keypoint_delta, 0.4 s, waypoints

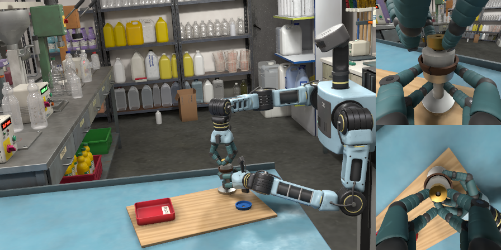R 88 626 1656, 0 100 0, 91 0 -41, 24, tips 18 -20 131, 19 20 131, -19 6 127, -19 -8 127. L 99 697 1666, -52 18 84, 85 1 53, 45, tips 19 31 130, 19 -31 131, -19 -16 130, -19 16 130. Base. Camera 771, -2 27 96, 100 8 0

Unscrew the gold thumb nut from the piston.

R519500503516499464482499534t500509497i500485495m500499499r500501499 L500501500487498493512498509t500471489i501544477m501537476r501465480 B500500500
